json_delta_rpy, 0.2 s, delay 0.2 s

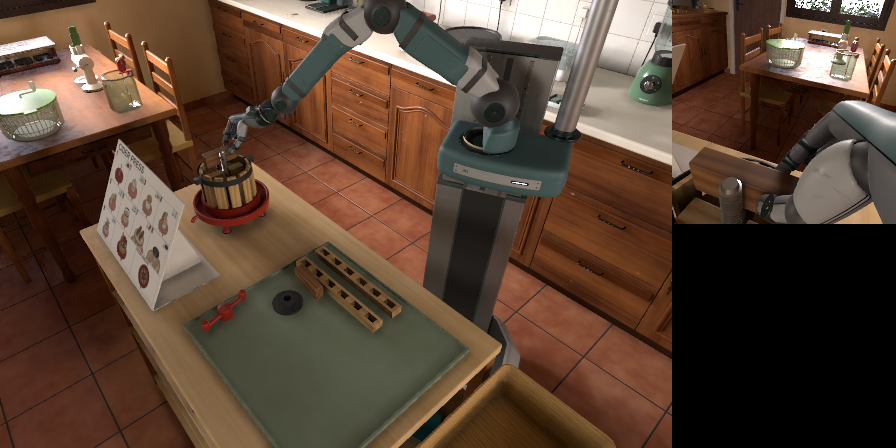R 229 -702 1039, 50 -30 -81, -42 -91 7, 9, tips 15 31 124, 15 64 125, 7 45 62. Base. Camera 1173 113 1715, -70 -34 -63, -43 90 -2

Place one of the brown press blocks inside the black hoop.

{"arm": {"position": {"x": -0.7, "y": -2.1, "z": -3.7}, "grip": 0.00}}
